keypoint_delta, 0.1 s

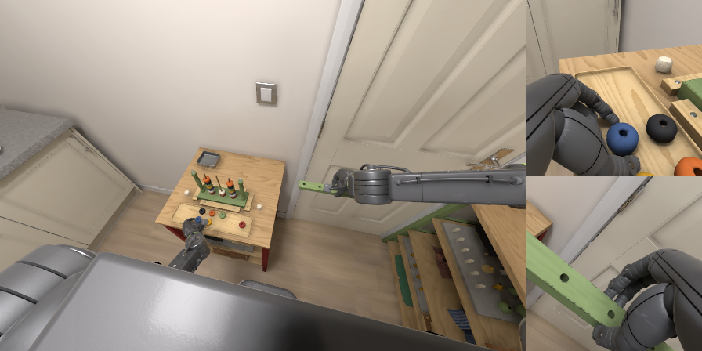R 235 484 292, 0 100 0, 22 0 97, 23, tips 12 22 104, 20 58 105, 5 58 105, -8 36 47, -18 35 43. L -296 764 301, 14 73 67, 98 0 -21, 22, tips 13 -15 104, 13 -63 105, 6 -36 59, -8 -33 51, -18 -34 46. Base. Head 12 54. Camera 1581, 0 81 59, 100 0 0

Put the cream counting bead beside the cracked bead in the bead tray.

R500500500503500515497500486t501515495i499493498m500493498r500500500l500500500 L502477502505499499496499501t500500500i500500500m500499503r500500503l500500501 B500500500
